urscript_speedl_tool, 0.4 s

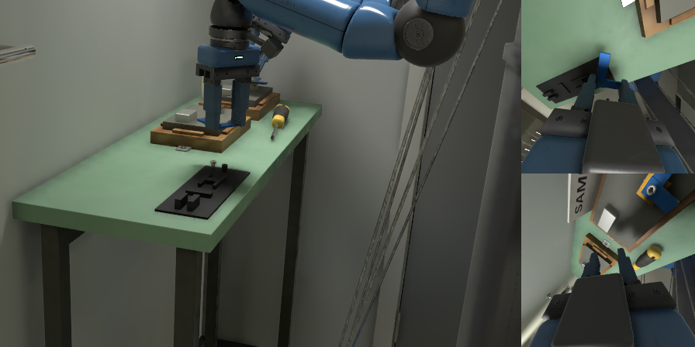R -7 256 1528, -41 85 -33, 78 52 35, 35. L -40 287 1124, 0 100 0, 76 0 65, 44. Base. Camera 376, 2 32 95, 100 -6 0

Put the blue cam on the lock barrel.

speedl(in_tool([-0.042, -0.028, 0.057, 0.07, -0.44, 0.63]), a=5) # right
rq_move(160) # right
speedl(in_tool([0.207, 0.148, -0.002, 0.00, 0.00, 1.06]), a=5) # left
rq_move(158) # left
set_base([0.000, 0.000, 0.000])
